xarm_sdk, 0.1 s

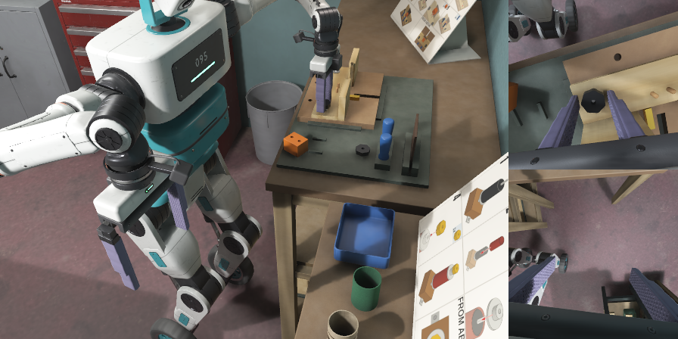R 346 -448 1101, 0 0 -100, 0 -100 0, 128. L 322 332 917, 0 -1 -100, -7 100 -1, 48. Base. Camera 775 -795 1707, -41 64 -65, 87 48 -7
right.set_servo_cartesian([346.2, -448.2, 1100.9, -180.0, 0.0, 0.0])
right.set_gripper_position(850)
left.set_servo_cartesian([322.2, 332.5, 916.9, -179.4, 0.1, -175.9])
left.set_gripper_position(322)
base.move(0.0, 0.0, 0.0)

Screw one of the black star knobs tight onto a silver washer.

left.set_servo_cartesian([321.7, 332.5, 916.6, -179.5, -0.2, -147.0])
base.move(-0.1, 0.0, 0.0)
